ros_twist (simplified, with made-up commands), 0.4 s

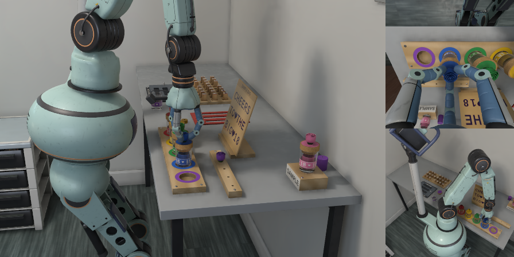R 206 -201 108, 0 0 -100, 51 86 0, 20, tips 0 -16 146, 15 9 145, -18 10 145. Base. Camera 37 -1360 594, 16 92 -37, 99 -17 1

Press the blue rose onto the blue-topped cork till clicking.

twist: {linear: {x: 0.000, y: 0.000, z: 0.008}, angular: {x: 0.00, y: 0.00, z: 0.00}}
gripper: {position: 0.005}
thumb: {thumb_x: 0.000, thumb_y: 0.000, thumb_z: 0.000}
index: {index_x: 0.000, index_y: 0.000, index_z: 0.000}
middle: {middle_x: 0.000, middle_y: 0.000, middle_z: 0.000}
cmd_vel: {linear: {x: 0.000, y: 0.000}, angular: {z: 0.000}}
